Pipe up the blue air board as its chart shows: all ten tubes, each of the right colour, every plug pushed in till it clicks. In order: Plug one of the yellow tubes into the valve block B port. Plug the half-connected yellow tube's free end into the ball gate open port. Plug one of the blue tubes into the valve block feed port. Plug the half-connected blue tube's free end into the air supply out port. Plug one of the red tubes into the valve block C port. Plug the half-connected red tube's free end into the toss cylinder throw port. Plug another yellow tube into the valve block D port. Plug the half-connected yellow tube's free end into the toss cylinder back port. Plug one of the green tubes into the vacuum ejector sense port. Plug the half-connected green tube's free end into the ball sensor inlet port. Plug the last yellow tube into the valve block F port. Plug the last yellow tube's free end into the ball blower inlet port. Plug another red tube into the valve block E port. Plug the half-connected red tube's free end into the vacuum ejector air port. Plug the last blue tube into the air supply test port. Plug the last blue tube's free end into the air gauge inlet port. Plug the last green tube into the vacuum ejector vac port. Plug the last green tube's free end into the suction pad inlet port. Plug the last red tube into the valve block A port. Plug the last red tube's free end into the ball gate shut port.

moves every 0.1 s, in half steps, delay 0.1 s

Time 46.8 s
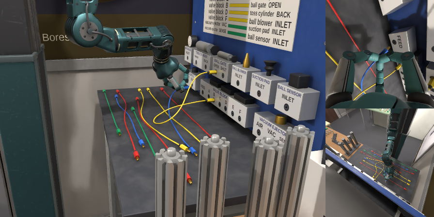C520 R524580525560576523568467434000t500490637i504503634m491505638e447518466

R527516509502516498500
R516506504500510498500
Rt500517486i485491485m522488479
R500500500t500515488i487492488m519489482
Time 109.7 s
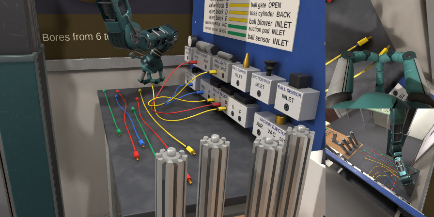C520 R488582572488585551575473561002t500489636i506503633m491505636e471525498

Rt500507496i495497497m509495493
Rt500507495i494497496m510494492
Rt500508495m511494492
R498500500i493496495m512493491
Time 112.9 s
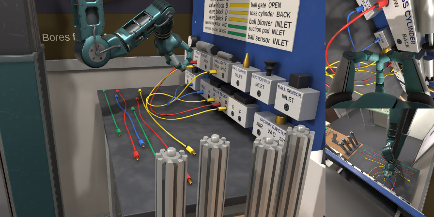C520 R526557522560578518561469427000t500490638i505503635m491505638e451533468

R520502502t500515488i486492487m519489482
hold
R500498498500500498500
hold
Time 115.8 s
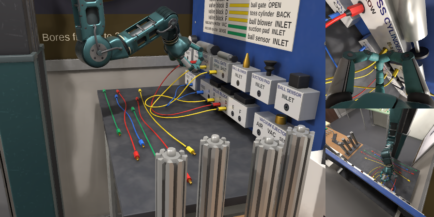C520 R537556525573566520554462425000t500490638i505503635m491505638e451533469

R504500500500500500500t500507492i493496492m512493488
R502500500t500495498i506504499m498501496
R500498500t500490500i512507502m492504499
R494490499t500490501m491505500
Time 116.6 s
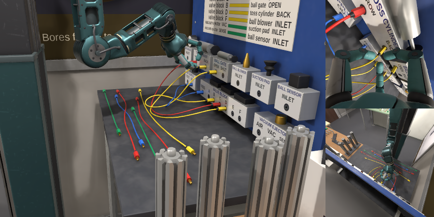C520 R532552524573566519554462425022t500480637i516509636m483510637e449533467

R464478440501520508500
R477488413501528512500
R493498393501532514500
R502506386501532514500
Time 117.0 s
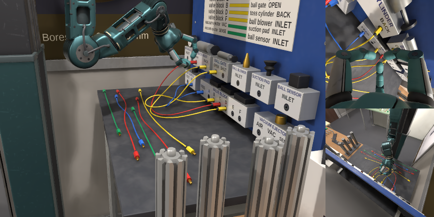C520 R527549506570571507543467416022t500481637i516509636m483510637e441533464

R506512388501532512500
R504518388501532512500
R500520387501534510500
R492524389501534510500
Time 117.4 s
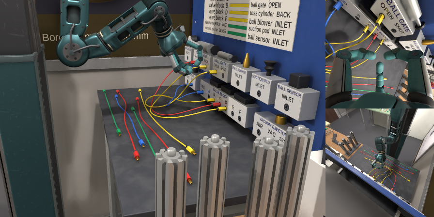C520 R527553482563577493526471408022t500481637i516509636m483510637e436532467

R485526390499534510500
R481528391499534508500
R475530393499536508500
R469534394497536508500
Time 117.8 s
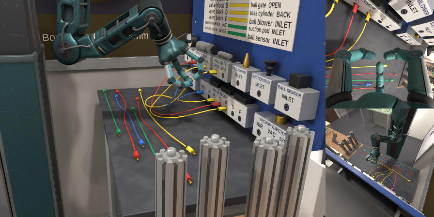C520 R523559459555581480504473404022t500481637i516509636m483510637e434532473

R466534398497536506500
R460536399498536504500
R456536401498536502500
R454540401498536502500
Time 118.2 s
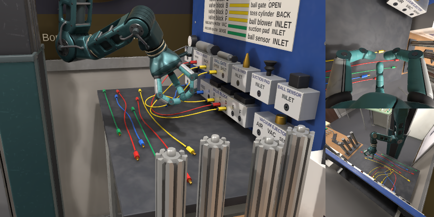C520 R515566438546582467481473406022t500481637i516509636m483510637e435531480

R452540402498536502500
R450542404496538502500
R451544408496536500500
R457542415496534500500
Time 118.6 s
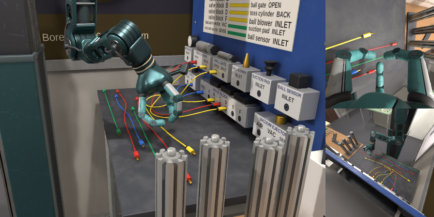C520 R504574418536582455457472414022t500481637i516509636m483510637e440531483

R462540424498530500500
R474538439498526500500
R484534456498520500500
R492520477498512502500
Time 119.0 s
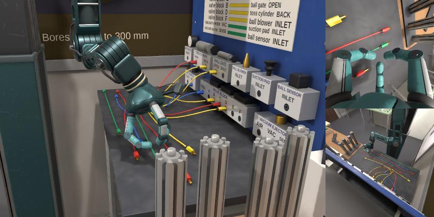C520 R498582405527582449442471424022t500481637i516509636m483510637e444532480

R499506492
R502500500500500500500
R500500500
hold
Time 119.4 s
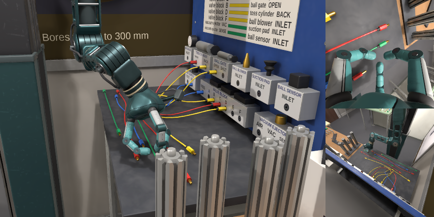C520 R498583404526582448441471425022t500481637i516509636m483510637e444532480

R502502496
R516510484504504502500
R527520469508506503500
R527534469508504503500
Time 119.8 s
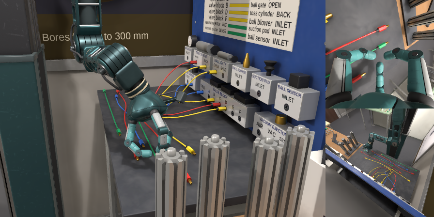C520 R500585400524583450439472426022t500481637i516509636m483510637e446533475

R518542478506504503500
R509538491
R502528498t500503500i498499500m503498500
R498516500t500505500i496497500m505497500
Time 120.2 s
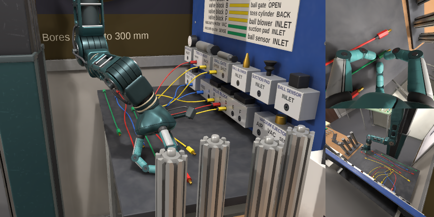C520 R503593397522585451438473426021t500482637i516509636m484509637e448533470

R498512502t500505500
Rt500504500i496497500m504498500
R502512500t500504500i496497500m504498500
R502512500t500504500i496497500m504498500
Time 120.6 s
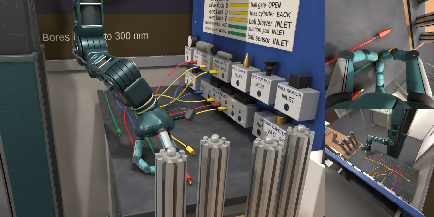C520 R503593397522585451438473426009t500487636i512507636m489506636e449533470

Rt500499500i499500500
Rt500502498i496498498m503498498
Rt500503497i495497496m504498497
R502506500t500504498i495497497
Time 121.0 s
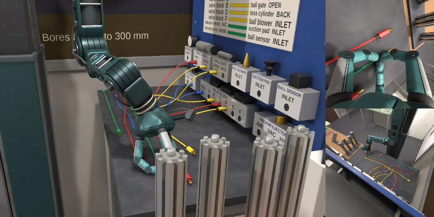C520 R503593397522584451438473426007t500488636i511506636m490506635e449533470

R502496502
R502482502i497498499m504498498
R500468500t500504497i497498499m505497497
R498452500t500504497i497498499m506497497
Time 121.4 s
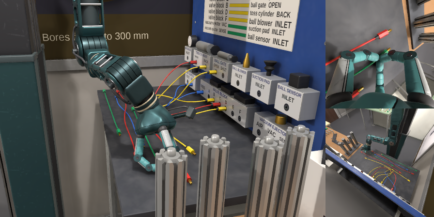C520 R503590397522585451438473426003t500489636i507504633m490506636e448533471

R498448500t500505497i497498499m507496496
R500464500i497498498m507496495
Rt500506496i496498498m508495494
Rt500507495i495497497m509495493
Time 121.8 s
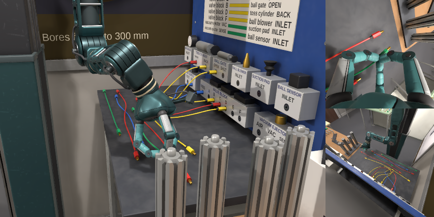C520 R503582397522585451438473426002t500489636i505503633m491505636e448533471

R500500500
Rt500508495i494497496m510494492
R500496500500498500500m511494492
R506486501500490500500t500509494i493496495m512493491
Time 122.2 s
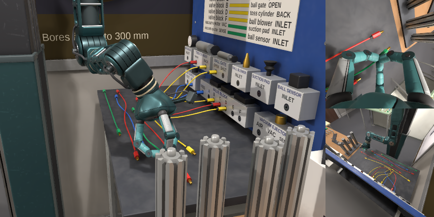C520 R503582397522585452439473426001t500490636i505503633m491505636e448533471

R514476499498482502500t500510493i492496494m513493490
R528478501496472502500i492495493m513492489
R544484503496466500500t500511493i491495493m514492489
R556490504496464500500t500511492i490494492m515492488
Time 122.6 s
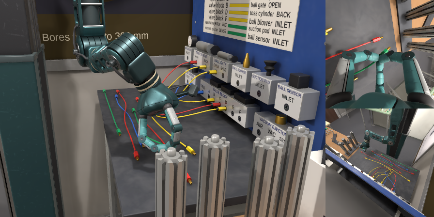C520 R509578398530584454453471416001t500490636i505503633m491505637e451533466

R562494504496464500500
R566494505496464500500t500513491i489494491m516491486
R566492505496462498500t500513490i488493490m517490485
R564488507496462498500
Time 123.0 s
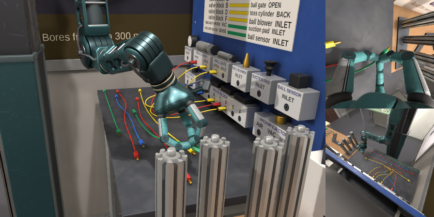C520 R522577399542582461477468408001t500490637i505503634m491505637e456533459

R562486504496462498500t500514489i487493489m518490484
R562484504496462498500
R562486504494464497500
R562490504494464499500
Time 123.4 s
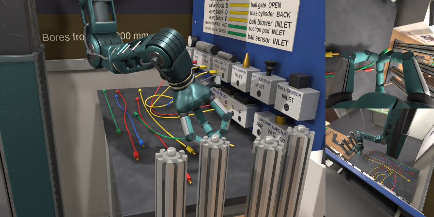C520 R536574400553580471502465406001t500490637i505503634m491505637e464530451

R562500504494462499500
R560516504494462499500
R556530502494464499500
R550536501494464499500t500516488i485492486m520489481
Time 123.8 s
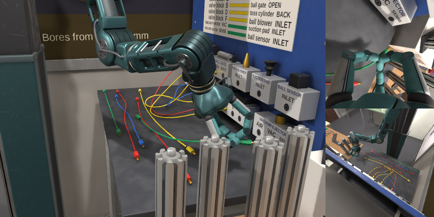C520 R549576401559579483527461412001t500490637i505503634m491505637e473526443

R540534502492464499500t500518486i484490484m522487479
R534526504494464497500t500519485i482490482m523487477
R528518503494464497500t500519484i482489481m524486476
R522510502496468498500m524486475
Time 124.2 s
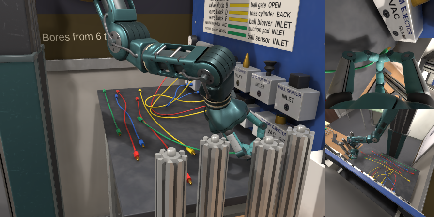C520 R557582402563577496548457424000t500490637i505503634m491505637e482521437

R520506504496472498500t500518485i483490483m522487478
R516504504496476498500t500515489i487492488m518489483
R512502503498482498500
R506500501500490498500
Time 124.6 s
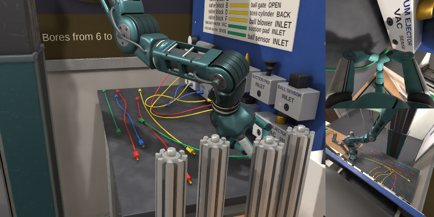C520 R560583403565576506560454434000t500490637i505503634m491505638e486517433

hold
hold
R502498502500502502500
R513494509498506504500
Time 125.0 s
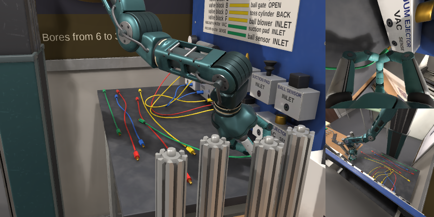C520 R560583403565576506560454435000t500490637i505503634m491505638e487516432

R525492515498510504500
R523498510
R516504500
R511508493
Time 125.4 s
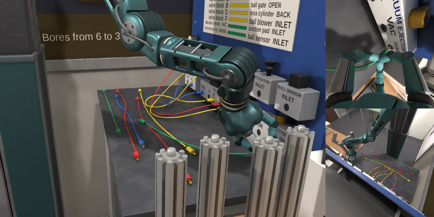C520 R565583405563577503558454433000t500490637i505503634m491505638e490516434

R509506493
R504502498503498490500
R506494503504498478500
R510494505505496474500
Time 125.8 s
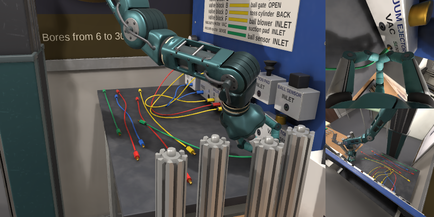C520 R566583404569572505556452432000t500490637i505503634m491505638e489516433

R515496506507494475500t500516487i485492486m520489481
R516496504504496482500t500517486i483490484m522488479
R512496503t500519484i482489481m523486476
Rt500520483i481489480m524486475
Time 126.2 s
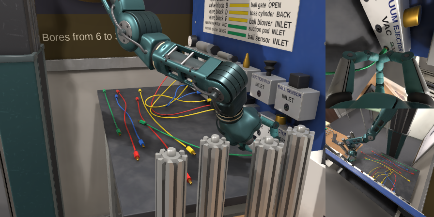C520 R567583405577564508551447432000t500490637i505503635m491505638e487516432

hold
hold
hold
R516498504
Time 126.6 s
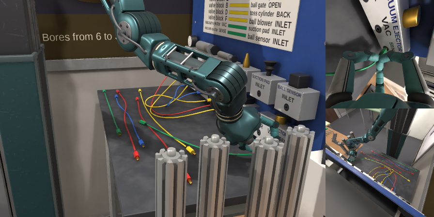C520 R567582405577564508551447432000t500491637i505503635m491505638e487516432

R523496506
R529496509
R531496509
R527496507
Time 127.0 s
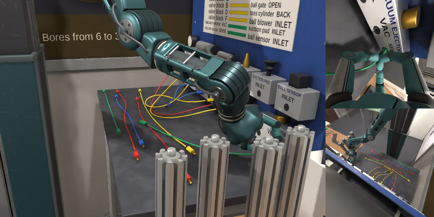C520 R568583405576564508551448432000t500491637i505503634m491505637e488515432

hold
hold
R514498503500500498500t500519484
R504498502500500500500t500513489i488493488m518490483
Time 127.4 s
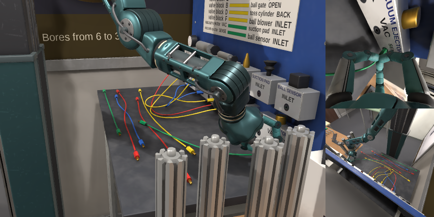C520 R568583405576564508551447432000t500490637i505503634m491505638e488515432

R502498502t500501496i501500497m504498493
R500496502t500492500i510506502m494504499
R496490500t500490500i512507502m492505499
R486484501t500490501m491505500
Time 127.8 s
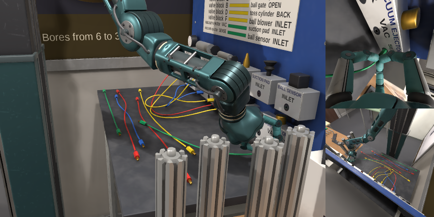C520 R568582405576564508551448432012t500485636i511506635m487507636e487516432

R474480499t500496500i505503502m495503501
R468478497i502501501m499501501
R478484496t500501500
R492494499
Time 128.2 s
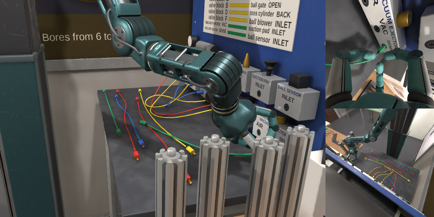C520 R563578405576564508551448432022t500480636i516509636m483510637e483520435

hold
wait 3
R502500500
hold
hold
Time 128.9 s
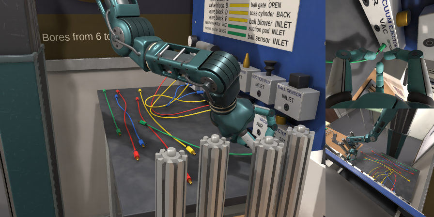C520 R563578405576564508551448432022t500481636i516509637m483510637e483520434

hold
R500496500
R500484502e500488504
R500468502e498470504
R500452502e500458502
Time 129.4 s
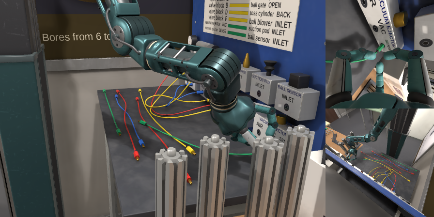C520 R563574405576564508551448432022t500481636i516509637m483510637e482517435

R500446500e498458502
R500454500e500460502
R500458500e500460502
R500460498e500458500
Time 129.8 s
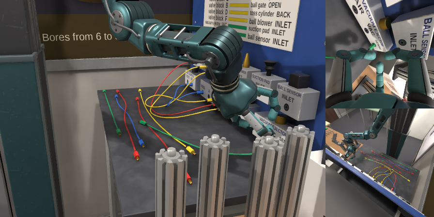C520 R563564405576564508551448432022t500481636i516509637m483510637e482508435

R500460498e500458500
R500460500e500460502
R500466500e500460502
R500480502e500466500
